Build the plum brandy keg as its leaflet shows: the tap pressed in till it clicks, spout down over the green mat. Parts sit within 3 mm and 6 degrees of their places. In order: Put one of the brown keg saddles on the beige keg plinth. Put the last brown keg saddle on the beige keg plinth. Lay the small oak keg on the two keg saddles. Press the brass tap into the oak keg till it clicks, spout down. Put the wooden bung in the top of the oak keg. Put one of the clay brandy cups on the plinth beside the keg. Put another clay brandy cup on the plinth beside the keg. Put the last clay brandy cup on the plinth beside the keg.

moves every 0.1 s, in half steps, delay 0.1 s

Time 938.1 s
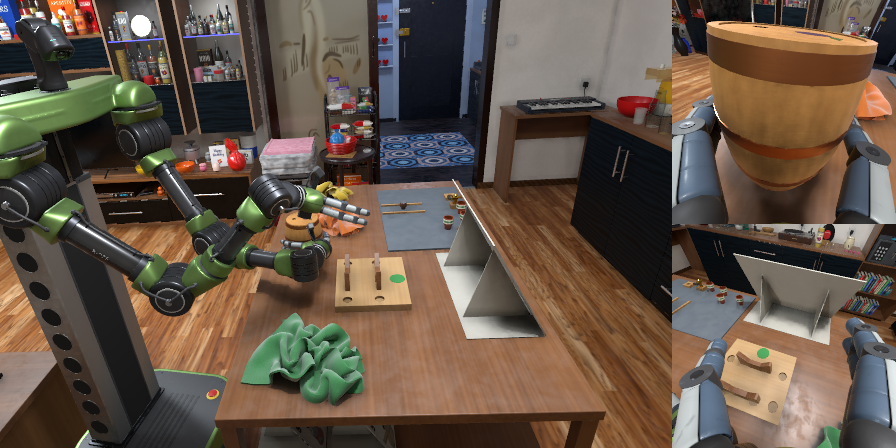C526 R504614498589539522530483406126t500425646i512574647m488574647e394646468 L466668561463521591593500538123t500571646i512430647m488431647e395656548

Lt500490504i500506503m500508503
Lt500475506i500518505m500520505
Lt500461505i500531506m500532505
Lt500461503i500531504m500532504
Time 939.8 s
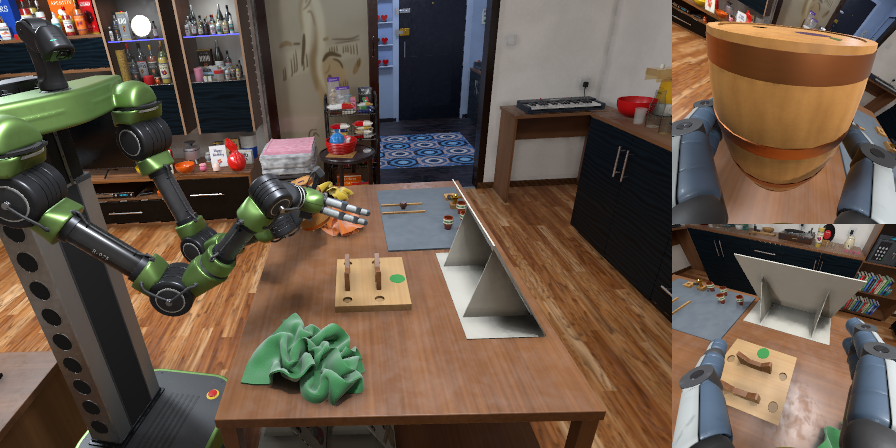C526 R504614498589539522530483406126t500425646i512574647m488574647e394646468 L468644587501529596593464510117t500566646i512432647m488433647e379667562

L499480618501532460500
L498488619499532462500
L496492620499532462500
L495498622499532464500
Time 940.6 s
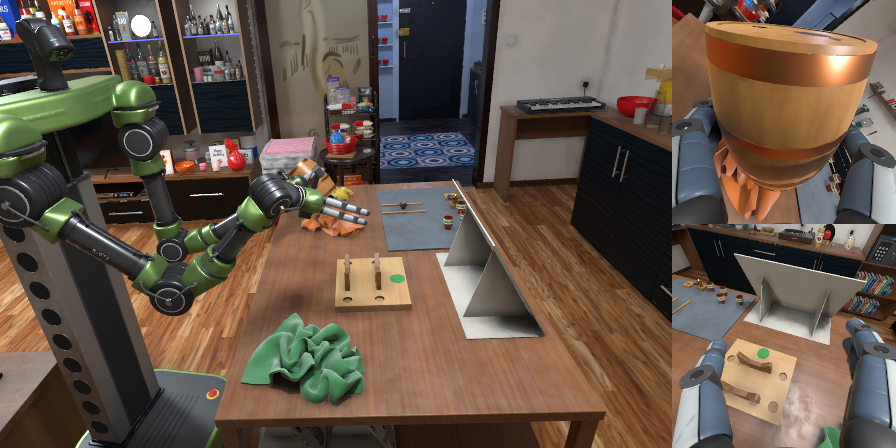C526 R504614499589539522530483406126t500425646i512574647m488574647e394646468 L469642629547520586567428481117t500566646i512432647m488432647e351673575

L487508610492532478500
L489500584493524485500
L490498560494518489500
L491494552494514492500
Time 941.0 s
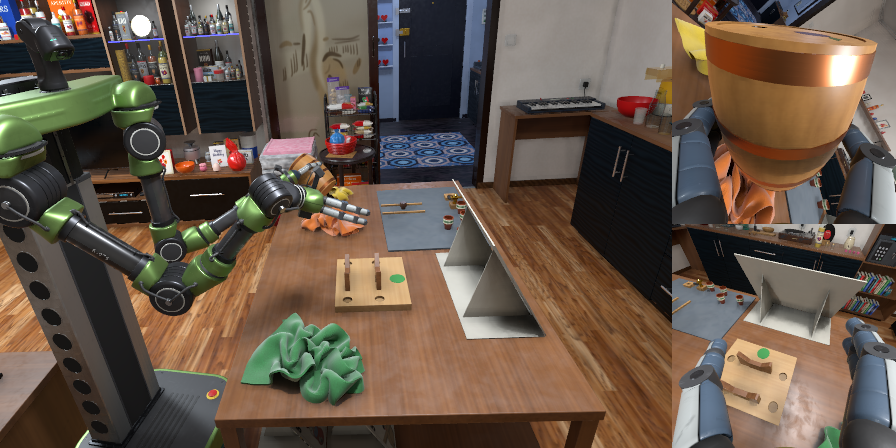C526 R504614499589539522530483406126t500425646i512574647m488574647e394646468 L468643647564517575553419473117t500566646i512432647m488432646e347673575

L491494549493514495500
L492490559492516496500
L486484587488524495500
L481480615482532494500
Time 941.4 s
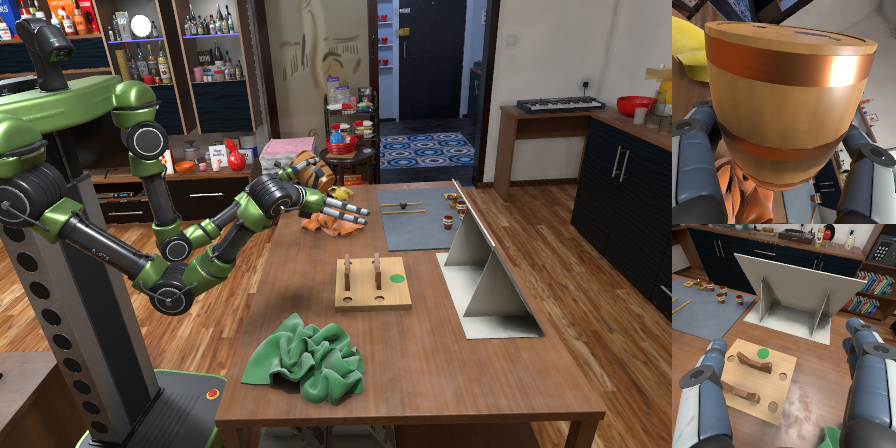C526 R504614499589539522530483406126t500425646i512574647m488574647e394646468 L467642656571517568547416472117t500566646i512432647m488432646e350673576

L475472633479540494500
L471466636477542498500
L468462633477542501500
L465458630476540502500
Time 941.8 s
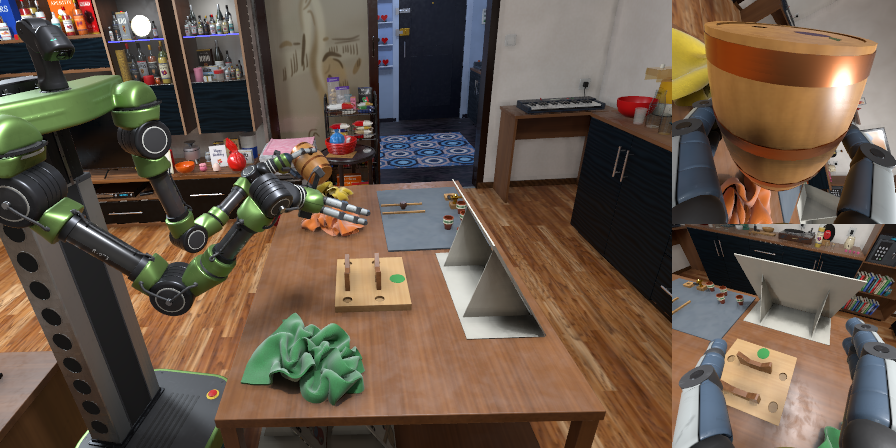C526 R504614499589539522530483406126t500425646i512574647m488574647e394646468 L464639678585522547538412473117t500566646i512432647m488432646e359672588

L464456629475540505500
L464454626475540505500
L465452620475538505500
L466454609478534505500
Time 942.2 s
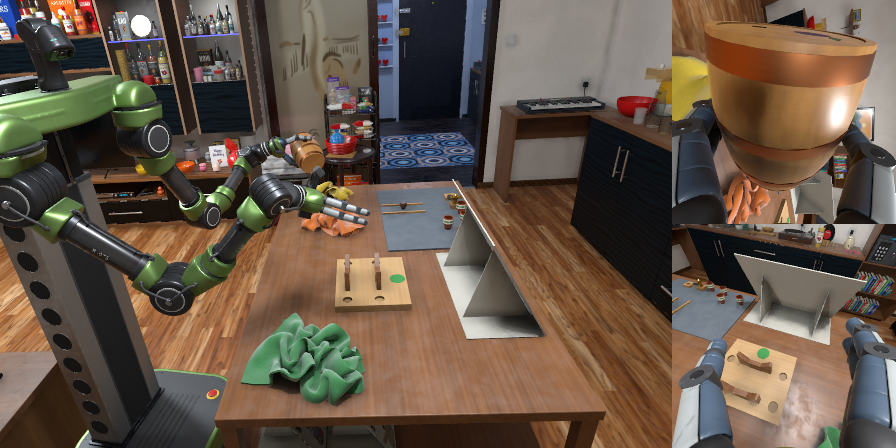C526 R504614499589539522530483406126t500425646i512574647m488574647e394646468 L459633699593530521534409477117t500566646i512432647m488432646e367663614

L470460585483528504500
L476470559487520503500
L486480530
hold
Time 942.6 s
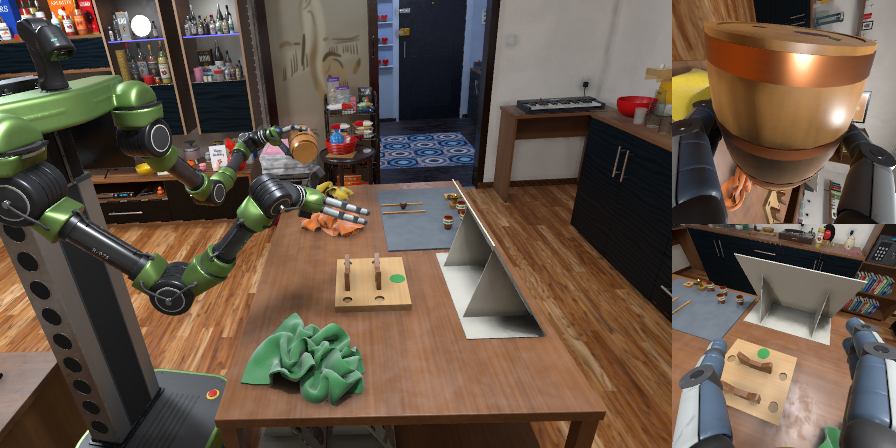C526 R504614499589539522530483406126t500425646i512574647m488574647e394646468 L455627713594533503533407481117t500566646i512432647m488432646e369649635

L496492501500500500500
hold
hold
B500501499
B499508493
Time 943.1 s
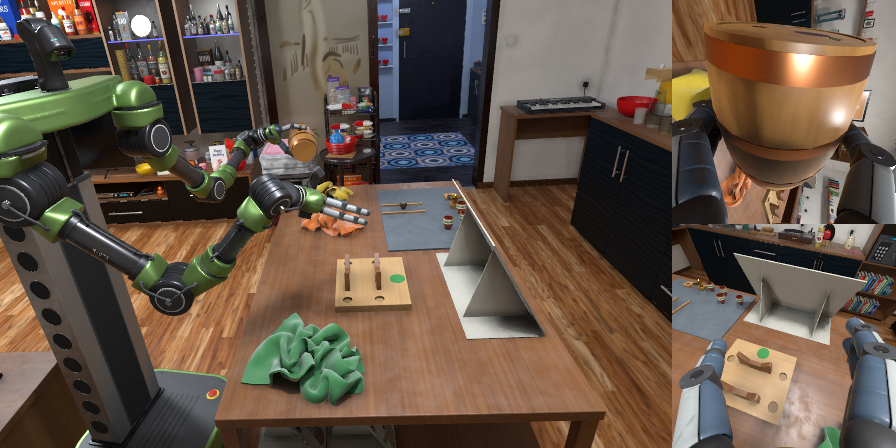C526 R504614499589539522530483406126t500425646i512574647m488574647e394646468 L454627714594533502533407482117t500566646i512432647m488432646e369647637

B497518483
B495530471
B494541462
B494550454
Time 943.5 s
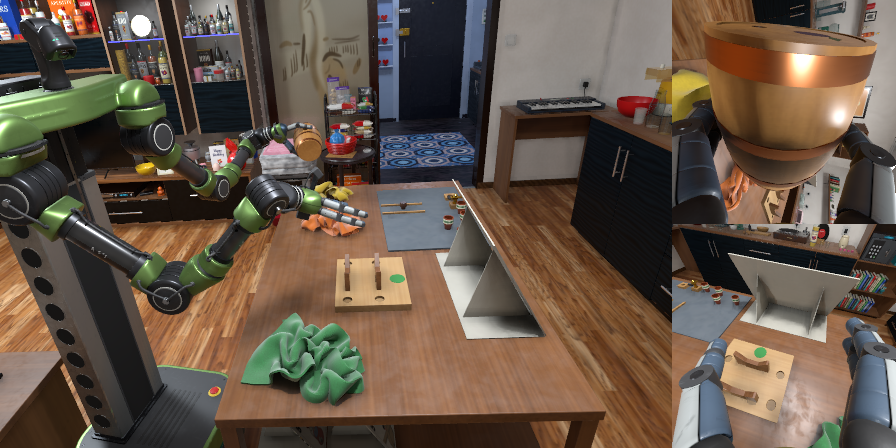C526 R503614496590539518526483405126t500425646i512574647m488574647e392646472 L463626714594533498532408480117t500566646i512432647m488432646e374647642

B493555448
B493558445
B493559444
L496492495 B493557446
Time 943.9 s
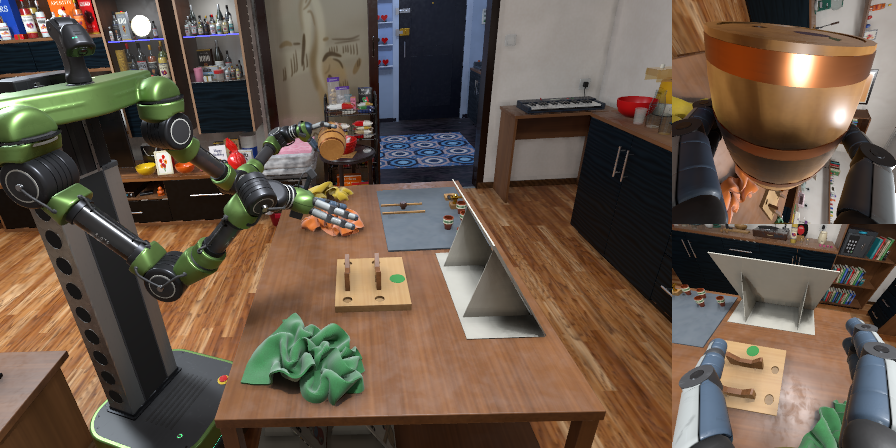C526 R499614494592539505512483402126t500425646i512574647m488574647e385646484 L491627715593533484529407476117t500566646i512432647m488432646e393647655

B494552451
B494545458
B495536466
B496525475
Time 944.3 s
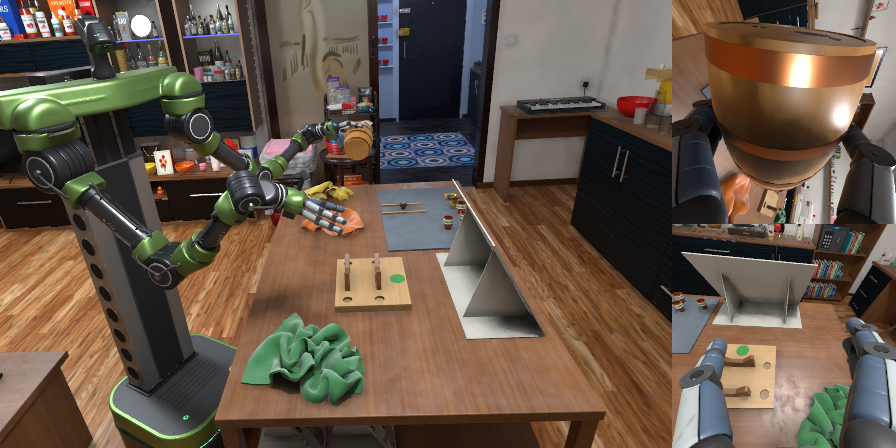C526 R495614490592539492498483402126t500425646i512574647m488574647e381646496 L518627710590533471525407472117t500566646i512432647m488432646e413647664

B498513487
B498505493
B494504491
Li500535503 B488509481
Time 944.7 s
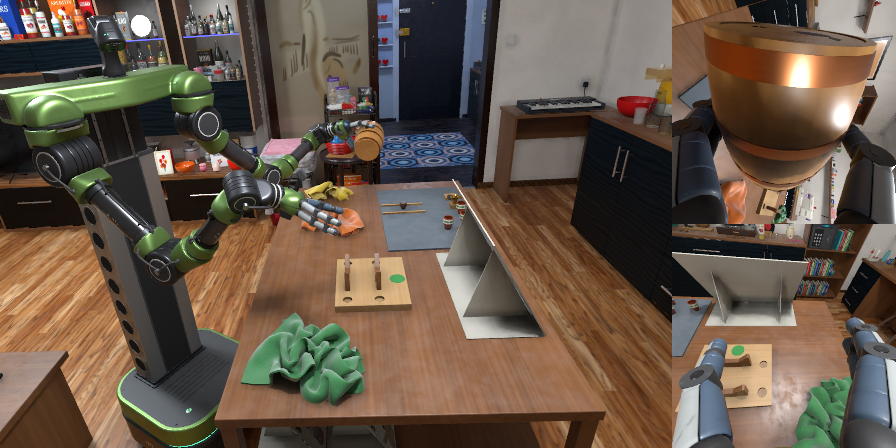C526 R493614488591539487493483402126t500425646i512574647m488574647e379646500 L527627707588533467524408471117t500566646i512432647m488432646e419647667

B481515471
B475520462
B469524453
B464529445
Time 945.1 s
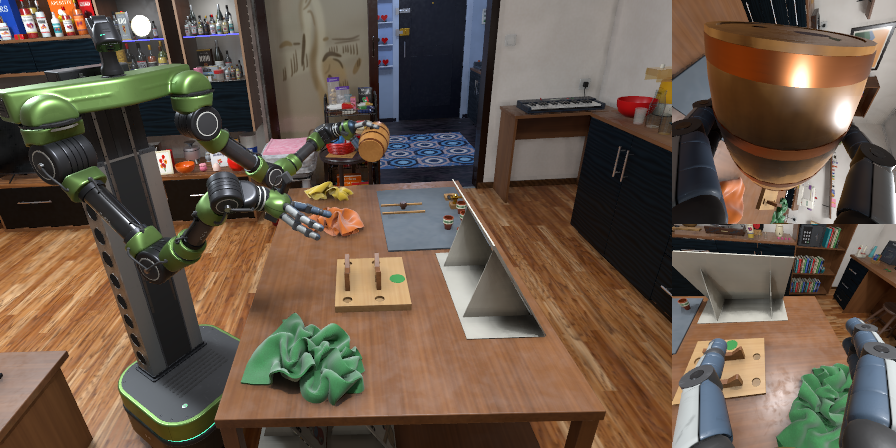C526 R483614484590539480486483402126t500425646i512574647m488574647e370646506 L533627700585533460522407469117t500566646i512432647m488432646e423647668

B460533437
B456536430
B453539425
B451542421
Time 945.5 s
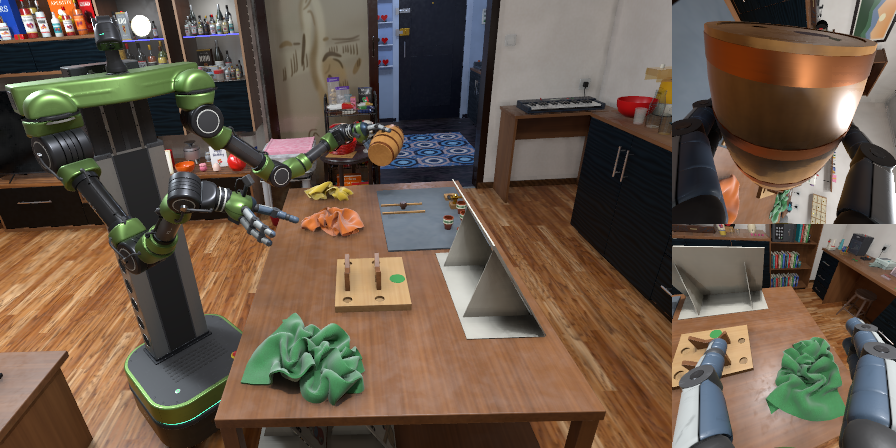C526 R457614479585539465469483406126t500425646i512574647m488574647e351646520 L545627682577533446516407465117t500566646i512432647m488432646e431647671

B449544418
B448545415
B447545414
B447545415
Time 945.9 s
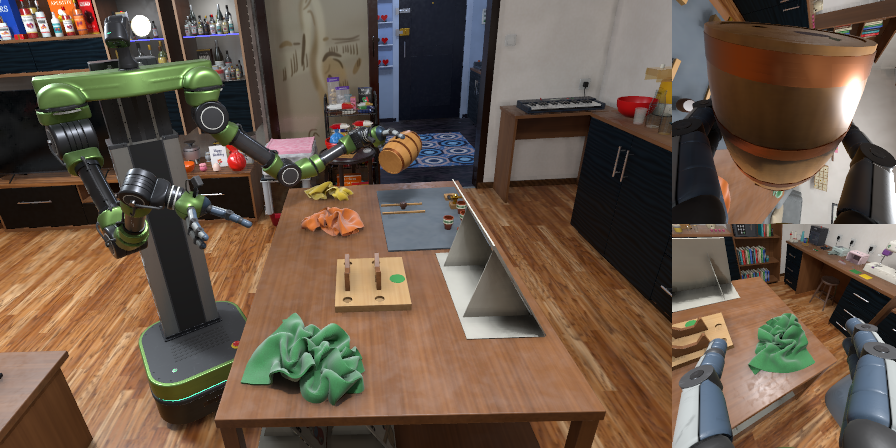C526 R423614479574539446448483416126t500425646i512574647m488574647e329646544 L556627656562533429507407463117t500566646i512432647m488432646e442647672

B448544417
B450543419
B452540423
B455538428
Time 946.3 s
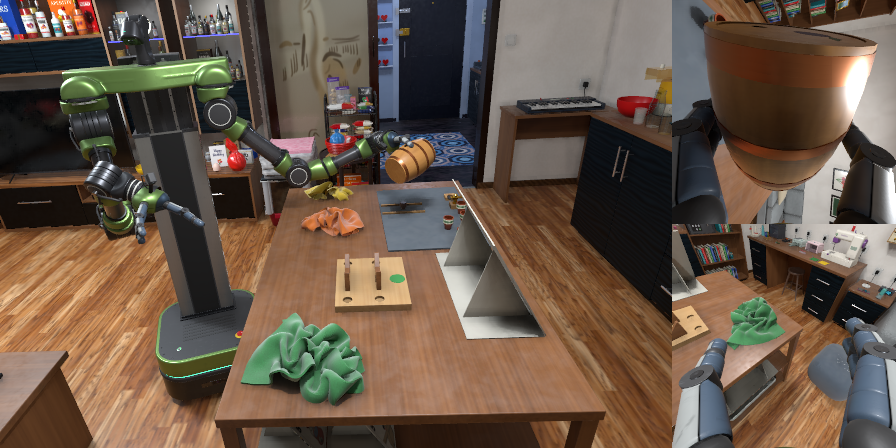C526 R389614488559539429429483431126t500425646i512574647m488574647e313646572 L560627628543533416498407462117t500566646i512432647m488432646e454647669

B459534434
B463531441
B468526449
B473522457
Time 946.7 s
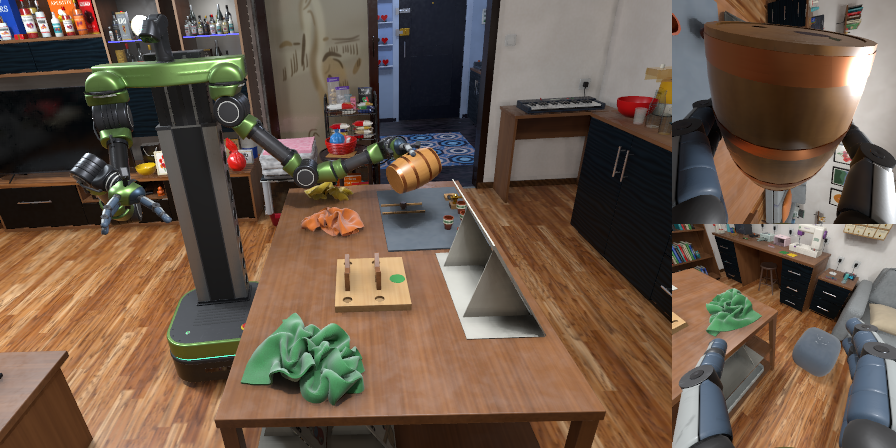C526 R364614500545539419418483446126t500425646i512574647m488574647e306646598 L559627604526533410491407463117t500566646i512432647m488432646e462647666

B479516466
B484511476
B491507486
hold
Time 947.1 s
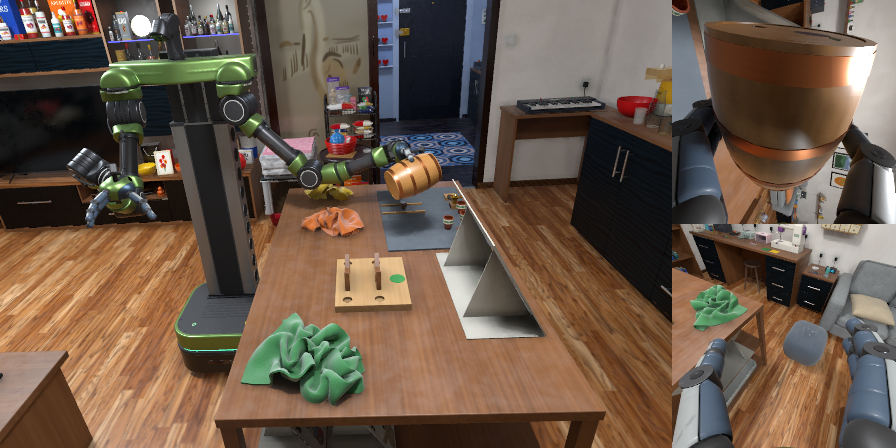C526 R352614508536539415412483455126t500425646i512574647m488574647e303646612 L557627592517533407487407464117t500566646i512432647m488432646e466647663

hold
hold
hold
hold
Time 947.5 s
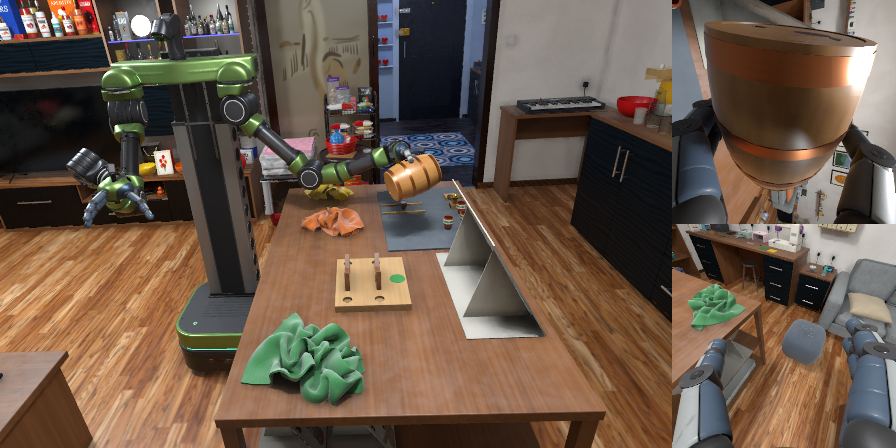C526 R350614508535539415412483456126t500425646i512574647m488574647e304646613 L556627590516534407487408464117t500566646i512432647m488432646e467647663

hold
hold
hold
hold
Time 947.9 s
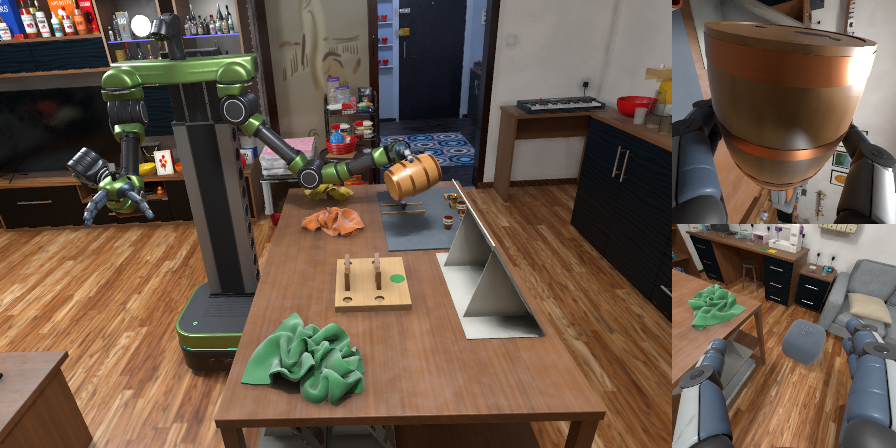C526 R351614509535539415412483456126t500425646i512574647m488574647e304646613 L556627591516533407487407465117t500566646i512432647m488432646e467647663

hold
hold
L490496488501504502500
L482498466501506504500
L465500433502512506500
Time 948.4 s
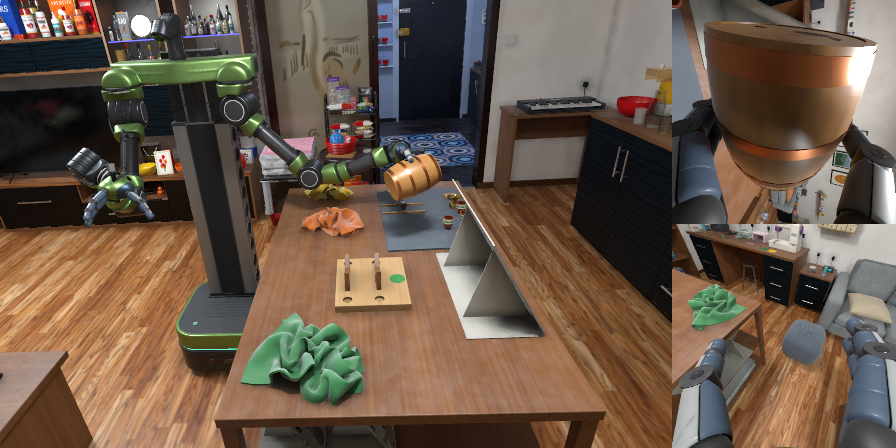C526 R351614509535539415412483456126t500425646i512574647m488574647e304646613 L556627590516534407487408464117t500566646i512432647m488432646e467647663

L453502409502516509500
L439502392503518510500
L432504387502518512500
L427506387502518512500
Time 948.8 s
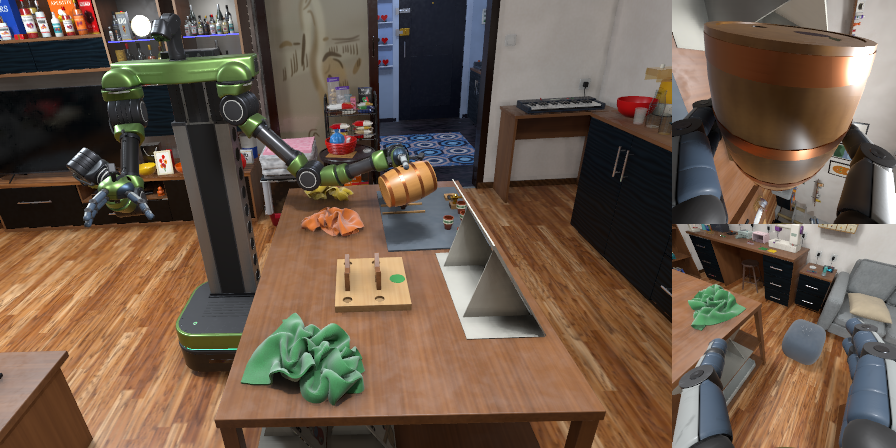C526 R351614509535539415412483456126t500425646i512574647m488574647e304646613 L549628576506536407488408464117t500566646i512432647m488432646e467646657

L424508387502518512500
L419510388503516510500
L416512390503516510500
L415516391502514512500
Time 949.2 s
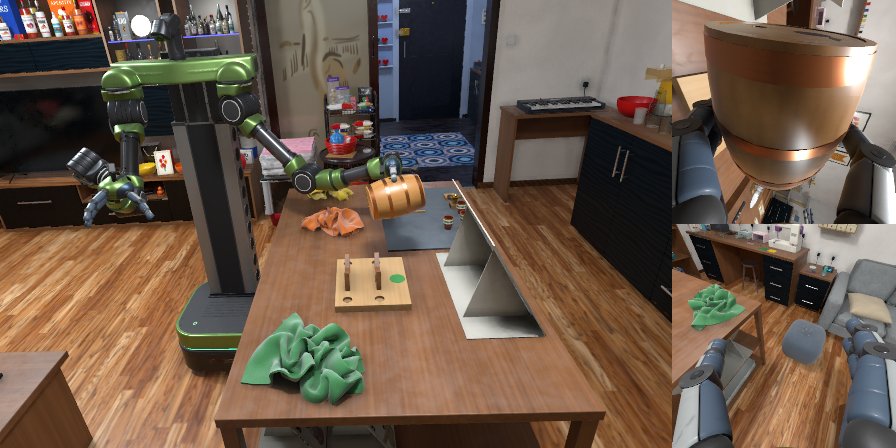C526 R351614509535539415412483456126t500425646i512574647m488574647e304646613 L537630556494537407491407463117t500566646i512432647m488432646e464646648

L413520396502514512500
L412528401503512513500
L413540408503512513500
L422558425502510512500
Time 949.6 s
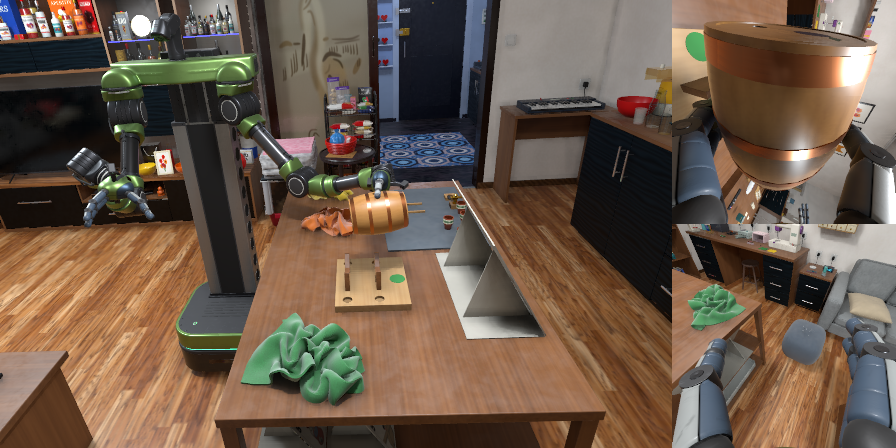C526 R350614509535539415412483456126t500425646i512574647m488574647e304646613 L522635537484538409494408462117t500566646i512432647m488432646e459646639

L435572444501508510500
L459570469
L478556487
L492534499
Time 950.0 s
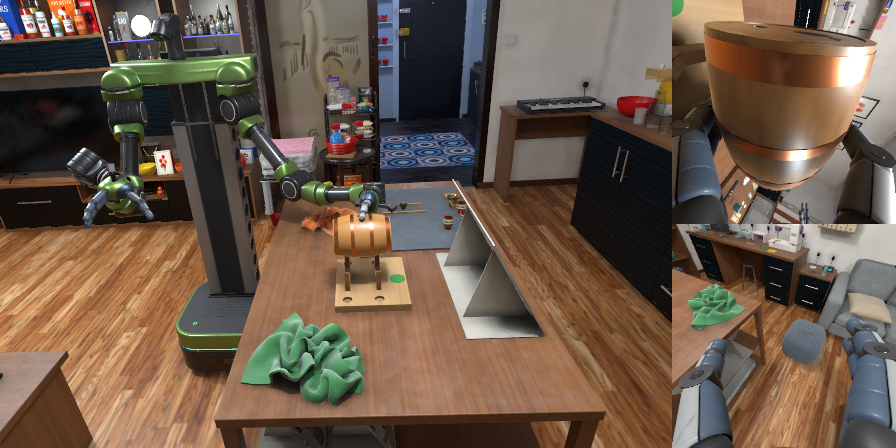C526 R350614509535539415412483456126t500425646i512574647m488574647e304646613 L511647526477538411498408461117t500566646i512432647m488432646e455647635

L497518503500500500500
hold
hold
hold
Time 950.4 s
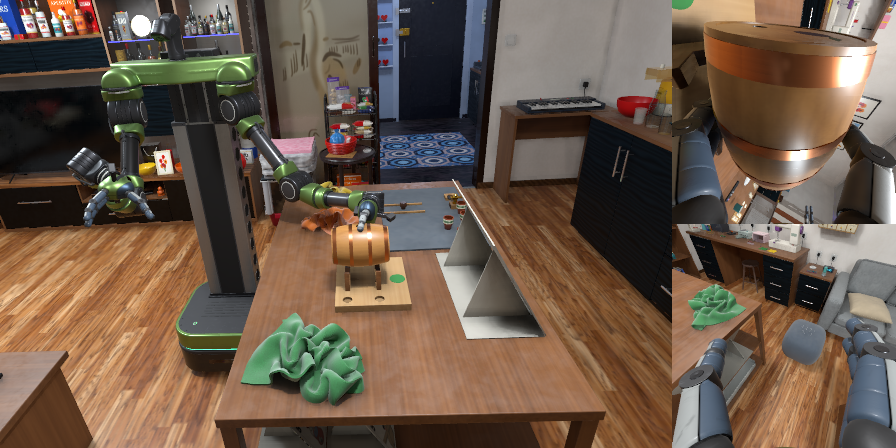C526 R351614509535539415412483456126t500425646i512574647m488574647e304646613 L510652525477538411499408461117t500566646i512432647m488432646e454648635

hold
L498494504
L497494505
L495492504
L495492504
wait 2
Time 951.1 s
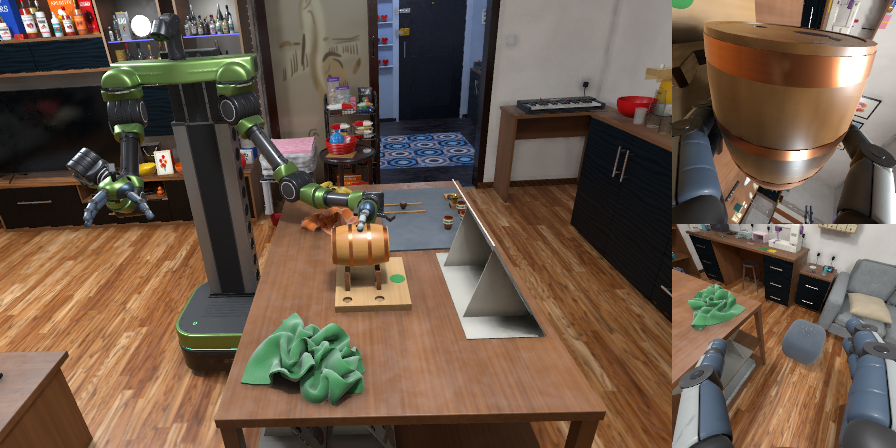C526 R351614509535539415412483456126t500425646i512574647m488574647e304646613 L510652525477538411499408461117t500566646i512432647m488432646e454648635

hold
L498498504
L498502504
L498506504498502501500
L498506504
L498506504
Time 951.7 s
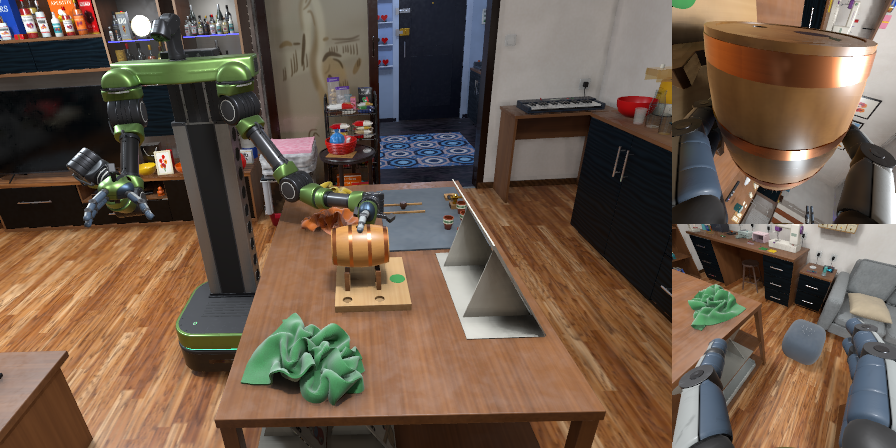C526 R350614509535539415412483456126t500425646i512574647m488574647e304646613 L510653525476538411499408461117t500566646i512432647m488432646e454648635

L498506504
L498506504
L498506504
L498506504
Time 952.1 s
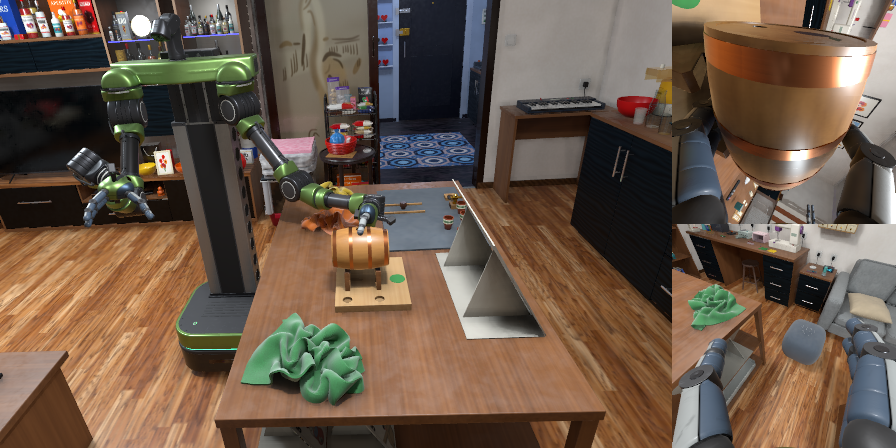C526 R351614509535539415412483456126t500425646i512574647m488574647e304646613 L510655525476538411499408462117t500566646i512432647m488432646e454647635

L497506503
Lt500462502i500536503
L497498503500500500500
hold
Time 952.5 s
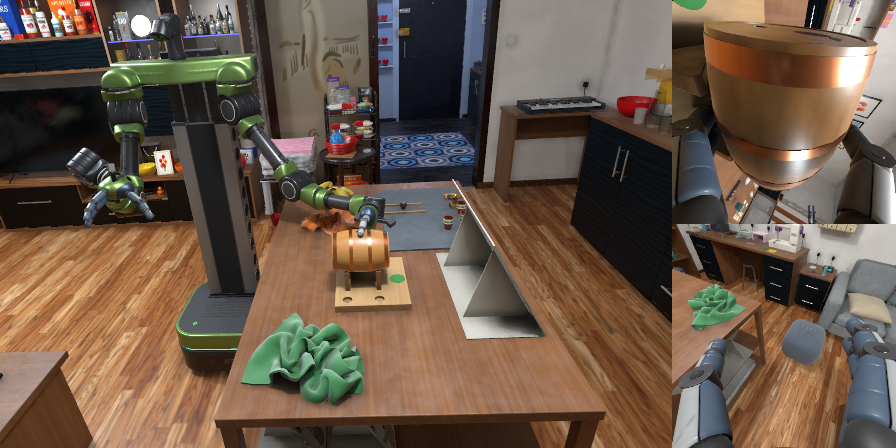C526 R351614509535539415412483456126t500425646i512574647m488574647e304646613 L510657525475538411499408461117t500566646i512432647m488432647e454647635

hold
L500496503
L502498499
L503500497
L502502499
L500502500
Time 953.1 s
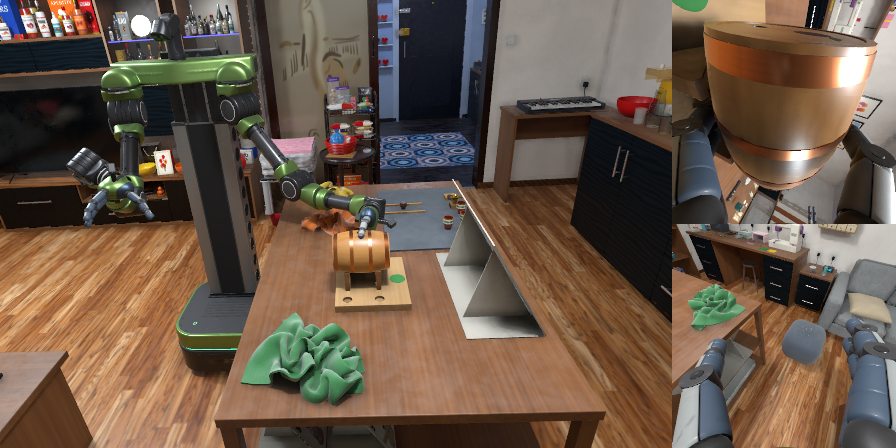C526 R350614509535539415412483456126t500425646i512574647m488574647e304646613 L510657525475538411499408461117t500566646i512432647m488432647e455646634

hold
hold
hold
hold
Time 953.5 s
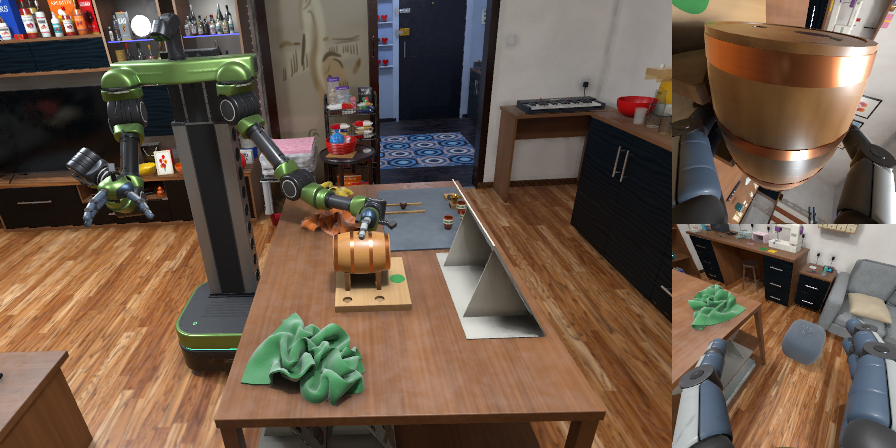C526 R350614509535539415412483456126t500425646i512574647m488574647e304646613 L510658525475538411499408461117t500566646i512432647m488432647e456646634

L498496501
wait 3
L497498503t500477503i500522504m500521503
Lt500496501i500504501m500503501
Lt500501500i500499500m500499500
Lt500502500i500497500m500497500
Lt500502501i500497501m500497501
Lt500505501i500497501m500496501
Lt500505500i500498500m500497500
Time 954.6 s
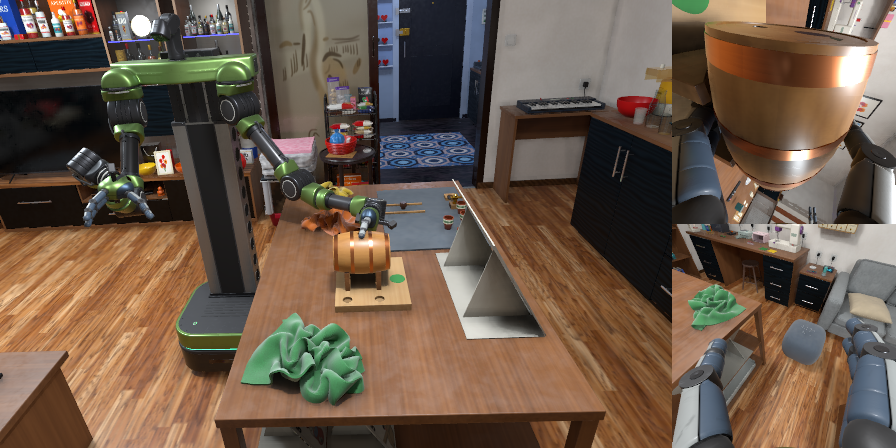C526 R350614509535539415412483456126t500425646i512574647m488574647e304646613 L510658525475538411499408461124t500570645i512428647m488429646e456646634

hold
L501494507
L504490520
L508484538
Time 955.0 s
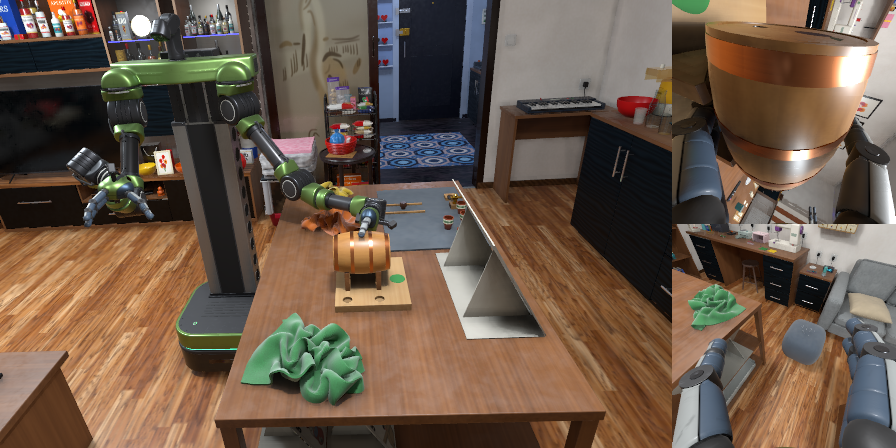C526 R350614509535539415412483456126t500425646i512574647m488574647e304646613 L511658525475538411499408461126t500575646i512426647m488426647e456646634

L512478555
L513472562
L513472559
L510478546
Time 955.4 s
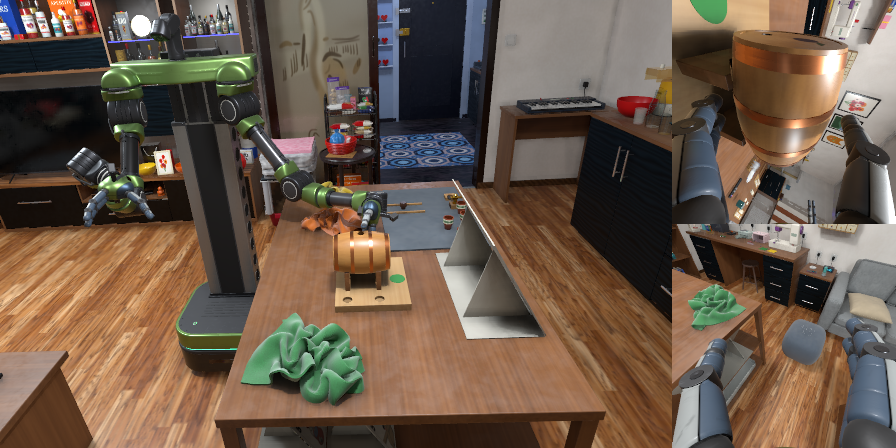C526 R350614509535539415412483456126t500425646i512574647m488574647e304646613 L513654533476538411499408461126t500575646i512426647m488426647e455649638

L505486527
L500492513
hold
hold
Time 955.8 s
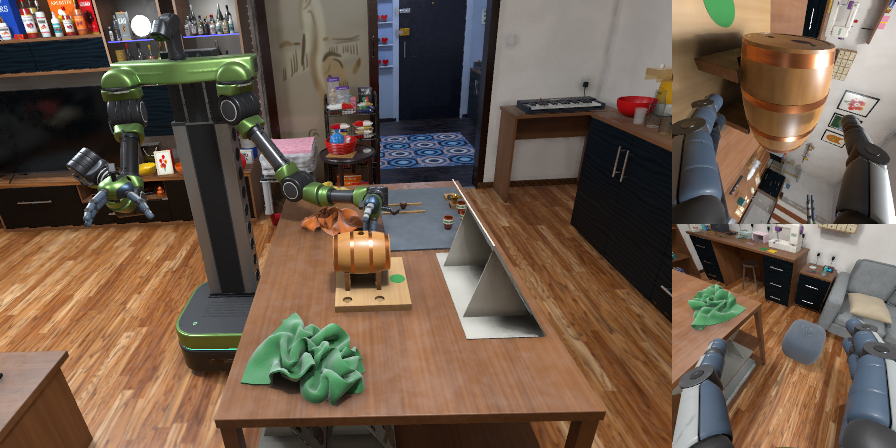C526 R350614509535539415412483456126t500425646i512574647m488574647e304646613 L514653538475538411499408461126t500575646i512426647m488426647e455650641

R515504511500498500500 L512494514503498495500t500498500i500502500m500503500
R534510522502496499500 L527492527505496491500t500489500i500511500m500511500
R562518537504490499500 L554492546510494481500t500488500i500511500m500512500
R582524549504488499500 L572494565514492476500t500489499i500510499m500511499
R601530559507484499500 L585496580517488470500t500489499i500510499m500511499
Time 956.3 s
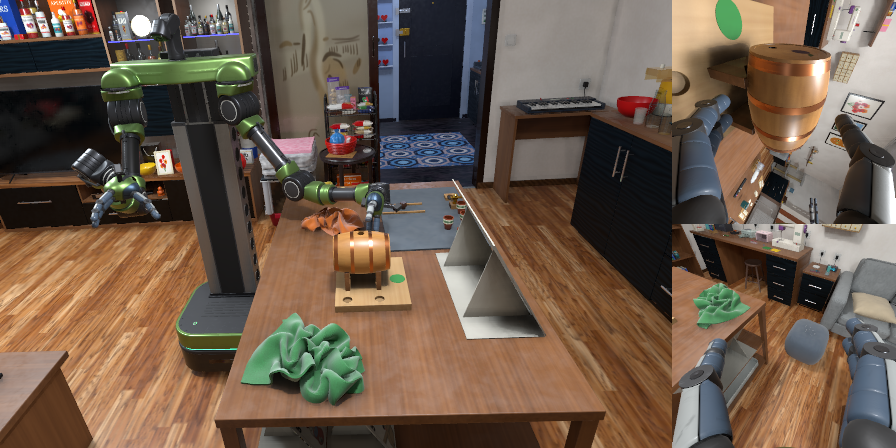C526 R355616511537540416413484454126t500425646i512574647m488574647e306647614 L518652541479541411495409459112t500565646i512436647m488436647e456650642

R611536564507484499500 L590500589518486469500t500489500i500511500m500512500
R613536567507484499500 L589502595520484468500t500488500i500512500m500513500
R613536567507484499500 L588504599522484466500t500487500i500512500m500513500
R613536567507482499500 L584508601522482466500t500488500i500512500m500512500
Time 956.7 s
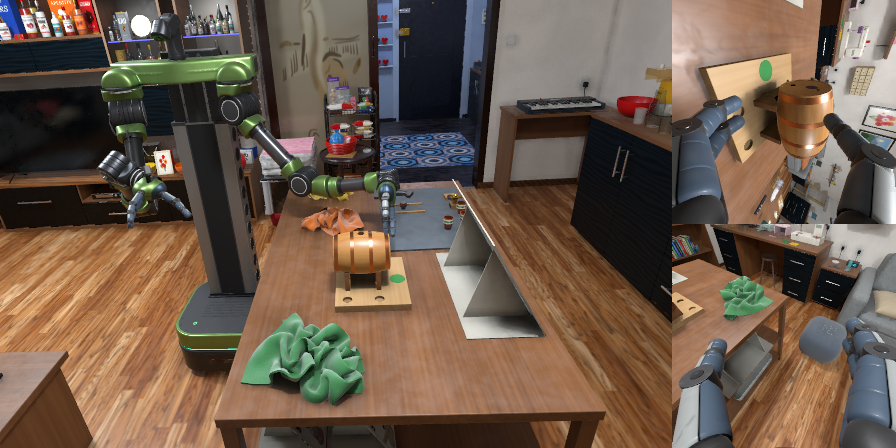C526 R374622522545543421417486445126t500425646i512574647m488574647e313650619 L534653555494553415483416449085t500552645i512449647m488450646e462647647

R613536567509482498500 L583510603522482466500t500488500i500512500m500512500
R613536570509482498500 L579512604520480465500t500488500i500512500m500512500
R613536570509484498500 L577512605520480465500t500489500i500512500m500511500
R611536571507484499500 L574514605520480465500t500496500i500503500m500503500
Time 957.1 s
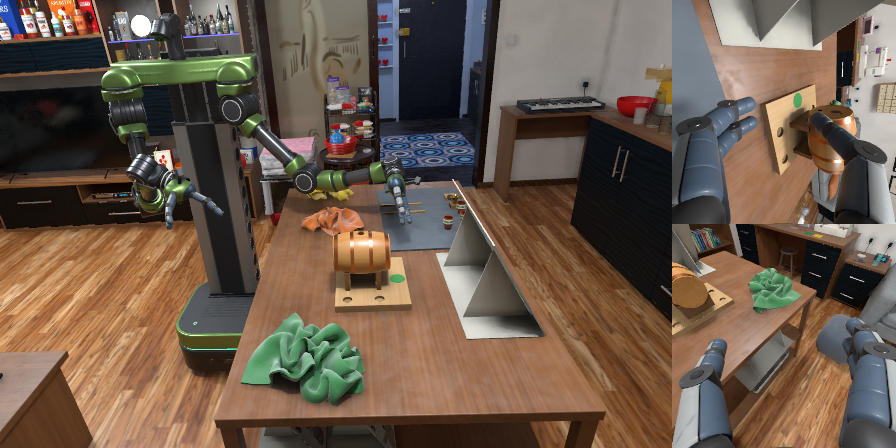C526 R394628533552546428423489437126t500425646i512574647m488574647e319651624 L549655573514562423473427437055t500537645i512463647m488465646e465647654

R611536571506484498500 L573512606520480465500t500485496i500512498m500512498
R611534571506484498500 L567514606520478465500t500496499i500503499m500502499
R611534571506484498500 L560516603520476465500t500487497i500511498m500510498
R610534572507484499500 L553516601519476463500t500505502i500499501m500497501
